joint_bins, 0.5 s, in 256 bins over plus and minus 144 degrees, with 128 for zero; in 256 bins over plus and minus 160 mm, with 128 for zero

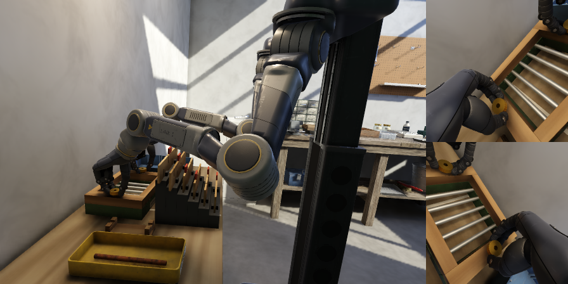R joints -60 37 67 82 -12 -68 -40, 535 -23 77, -1 0 -100, 87 50 -1, 21, tips 13 29 124, 24 65 125, 7 65 125, -9 41 57, -21 41 52. L joints 55 41 -84 90 30 -58 18, 533 177 77, 0 1 -100, -96 27 0, 21, tips 16 -29 124, 24 -65 125, 6 -65 125, -10 -41 58, -21 -40 52. Torso joints 655. Base. Camera 209 765 369, 9 -97 -21, -99 -10 7

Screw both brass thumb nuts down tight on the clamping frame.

118 136 134 122 85 135 187 17 128 128 128 128 128 128 128 128 128 128 129 128 128 128 128 121 139 130 110 173 124 66 17 127 128 128 128 128 128 128 128 128 127 127 127 128 127 127 128 128 128 128
